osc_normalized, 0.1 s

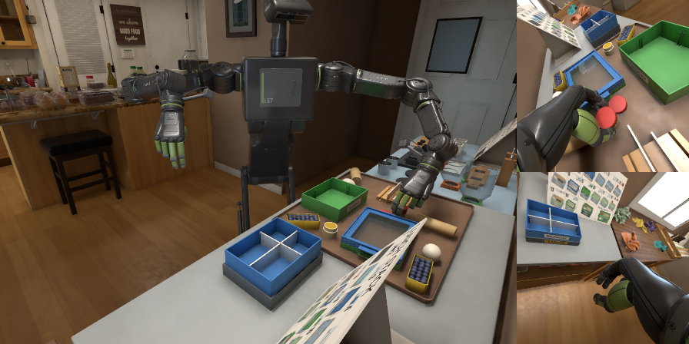R 442 -346 219, -7 0 -100, 100 1 -7, 17, tips 15 31 125, 24 63 125, 6 63 125, -10 41 66, -21 39 60. L 471 337 43, -16 -7 -98, -62 79 5, 37, tips 18 -19 124, 24 -72 125, 6 -70 124, -10 -43 56, -22 -41 51. Base. Camera 1204 -211 512, -91 10 -40, 11 99 0

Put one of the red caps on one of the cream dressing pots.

[-0.003, -0.003, 0.000, 0.000, 0.000, 0.000, 0.64, 0.000, 0.000, 0.000, 0.000, 0.000, 0.000, 0.000, 0.000, 0.000, 0.000, 0.000, 0.000, 0.000, 0.000, 0.000, 0.013, 0.008, -0.007, 0.003, -0.084, -0.399, 0.54, 0.000, 0.000, 0.000, 0.000, 0.000, 0.000, 0.000, 0.000, 0.000, 0.000, 0.000, 0.000, 0.000, 0.000, 0.000, 0.000, 0.000, 0.000]
